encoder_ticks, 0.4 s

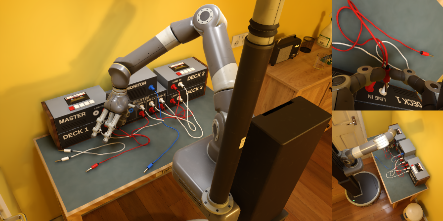R joints 27 54 56 107 -57 54 -83, 541 191 105, -9 20 -98, -44 87 22, 6, tips 0 -16 158, 30 117 164, 0 13 160, -30 116 164. Torso joints 803. Camera -363 570 996, 63 -45 -63, -55 -83 4
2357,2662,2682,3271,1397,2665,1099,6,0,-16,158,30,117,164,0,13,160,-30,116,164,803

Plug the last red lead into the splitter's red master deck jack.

2439,2637,2641,3314,1451,2553,1289,0,0,-8,154,30,111,168,0,-3,151,-30,110,168,803
